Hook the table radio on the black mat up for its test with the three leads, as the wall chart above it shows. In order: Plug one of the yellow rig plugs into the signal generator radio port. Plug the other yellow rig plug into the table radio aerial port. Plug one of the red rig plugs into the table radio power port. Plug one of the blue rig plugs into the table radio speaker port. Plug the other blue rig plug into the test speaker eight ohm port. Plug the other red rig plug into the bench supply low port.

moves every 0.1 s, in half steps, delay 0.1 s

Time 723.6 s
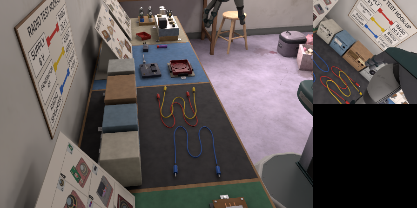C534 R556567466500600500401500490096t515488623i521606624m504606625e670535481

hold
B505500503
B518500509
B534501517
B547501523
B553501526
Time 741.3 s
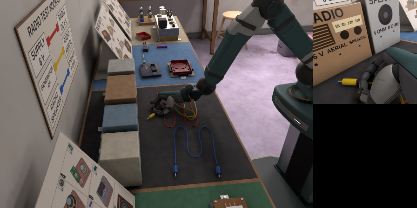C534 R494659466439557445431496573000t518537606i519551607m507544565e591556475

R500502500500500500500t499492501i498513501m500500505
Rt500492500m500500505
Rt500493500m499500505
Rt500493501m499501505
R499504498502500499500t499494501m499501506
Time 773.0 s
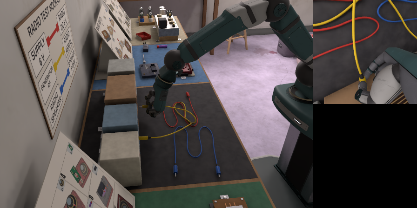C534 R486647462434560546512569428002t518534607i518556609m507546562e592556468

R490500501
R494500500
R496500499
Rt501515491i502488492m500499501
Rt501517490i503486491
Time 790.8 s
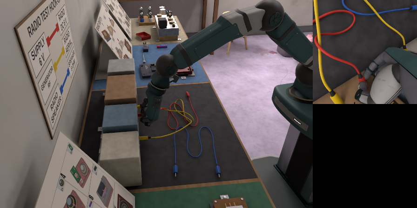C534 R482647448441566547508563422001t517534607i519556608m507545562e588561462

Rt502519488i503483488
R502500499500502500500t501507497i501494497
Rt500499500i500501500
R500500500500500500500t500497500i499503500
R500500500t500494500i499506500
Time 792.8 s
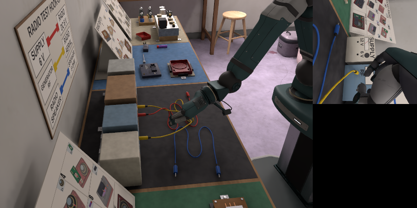C534 R511639425428568516449465421010t517529607i518564608m506544574e614543463

R550510468428510500500
R550512466428506493500
R550512466430504486500
R548514466433504477500
R548516466436502467500
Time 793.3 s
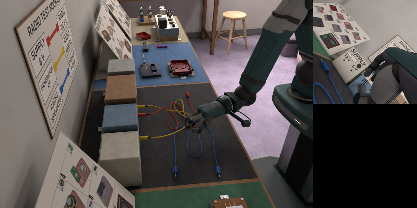C534 R526642415434570473439429465010t517529607i518564608m506544574e611545458

R546516467438502462500
R545516470444504454500
R540516469450506448500
R537516472457510443500
R535518473462512439500
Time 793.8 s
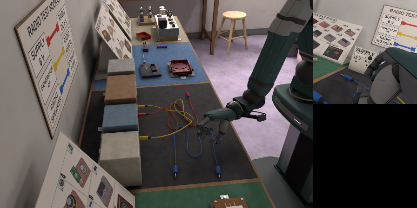C534 R537645406458571443415448498010t517529607i518564608m506544574e613544457

R528516478469514441500
R523516481479516446500
R517516488487514458500
R510514492492510471500
R505508496
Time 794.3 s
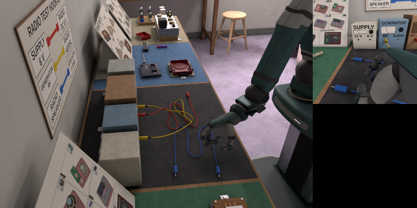C534 R544650401483571431402492517010t517529607i518564608m506544574e620542458

hold
hold
hold
R497508480499496498500
R496516457499492498500
R495526443500490500500
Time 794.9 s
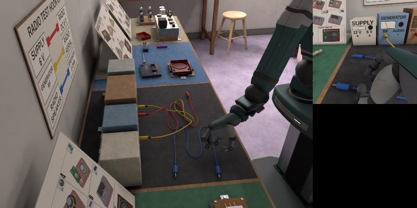C534 R545651399485571431402496517010t517529607i518564608m506544574e619542457

R495530443500490500500
R497534461
R500532481500496500500
R501520496
hold
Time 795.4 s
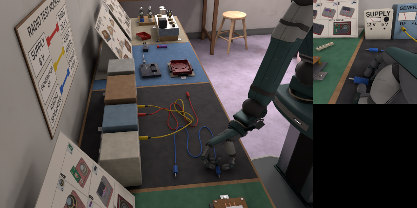C534 R544659388490571430401497511010t517529607i518564608m506544574e612548449

hold
hold
Rt500505500i501495500
hold
Ri501495500
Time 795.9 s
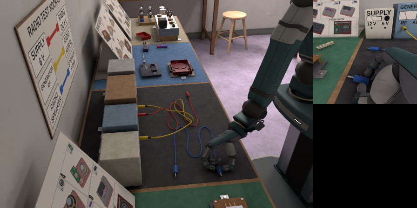C534 R544659388490571430401496510007t518531606i518562608m506544573e611548449

Ri500495500
Rt499502500i500495500
Rt499498500i500495500
Rt500507497i502492496m499500500
Rt501516491i503485490m500500497
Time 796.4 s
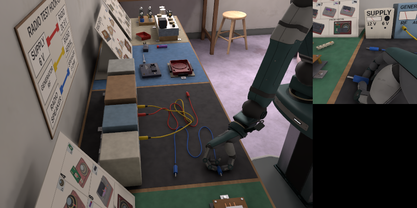C534 R544659388490571430401496510002t518533606i518556609m506544573e611548449

Rt503523486i505480484
Ri504480485m500500497
R498494505500502500500t502522486m500500497
R492476513500504500500m500500497
R481460530499510496500t502521487i504481486m500500497
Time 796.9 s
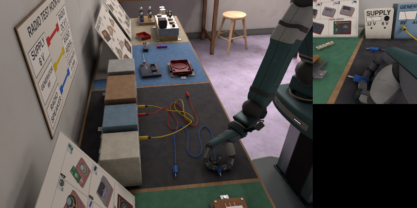C534 R543659389490571430401497511000t518535606i519556608m506544569e611548449

R468452554497520491500t502517490i504484489m500500497
R455456573494528483500t501513492i502487492m500500497
R449464585494534477500t501511493i502488493m500500497
R445472591493536475500t501513492i502486492m500500497
R444478594493538475500t502516490i501484489m500501498
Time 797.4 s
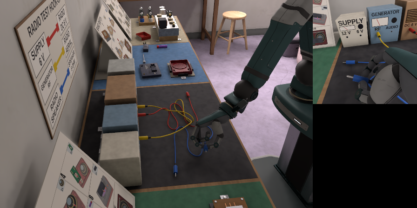C534 R534648405484570430406511532000t518535607i522556608m506544564e618542459

R444484596493540473500t503519489i501483488
R445488597493540473500t503521487i502481486
R444490596491540475500t503522485i504480485
R444492596491540475500t503522485
R445494597491540474500
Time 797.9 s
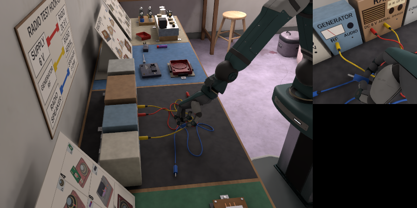C534 R518644430475569432431536562000t518535606i519555608m506545562e617541467

R445496597491540474500
R445498597491540475500
R446500595491540475500
R446502595490542478500
R446504595490542478500
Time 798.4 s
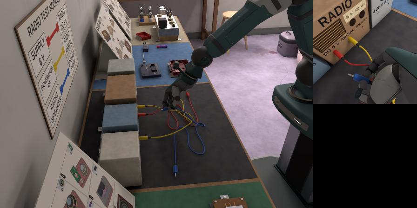C534 R505644451468569436463553576000t518536606i519556608m506545563e610544471

R449506590490540478500
R450508581491538480500
R457510566493530486500
R465512546495520491500
R478510527498512494500
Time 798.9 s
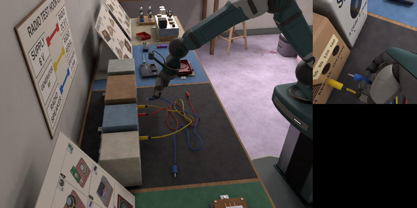C534 R492646471459571442499563578000t518536606i519556608m506545563e596552476

hold
Rt503520487i505481486
R501500502t502516490i503484489m500501499
Rt502512493i503487492m500501498
R495502504t501510495i502490494m500501499
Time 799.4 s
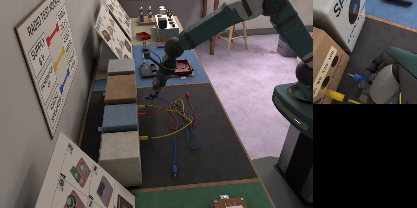C534 R491647473459571443502563577000t518535606i519555608m506546562e594554477

R486508509501498504500
R479510512m500500501
R475508509501498502500
R480504503501498502500
R485502501
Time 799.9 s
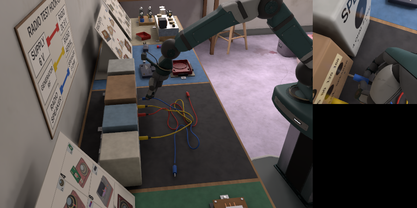C534 R486649475458571443499562578001t518535606i519555608m506546562e591557478

R489500500
R491498499
R493498498
hold
Rt502513493i503488492
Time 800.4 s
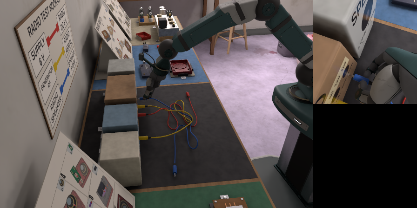C534 R484649475458571443499563578001t518535606i519555608m506546562e590558478

R497500499t502515492i503486491m500499501
Rt502517490i503484489
R496500499t503520488i505481487
R491500499t503522486i505480485
R489498498
R486498496
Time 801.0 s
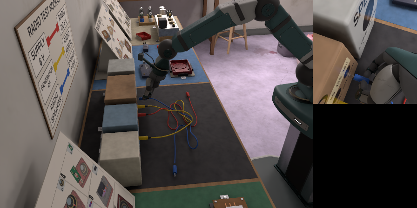C534 R483648475458571443499563578000t518535606i519555608m506545563e589558478

R486498496500498500500
R485498494
R484498497
R483498500
R483498500
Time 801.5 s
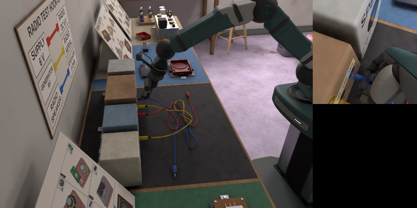C534 R481648474459571443499563578000t517536606i519556608m506545563e588560478

R489496498
R486494496
R486496496
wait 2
R491498499
R496498501
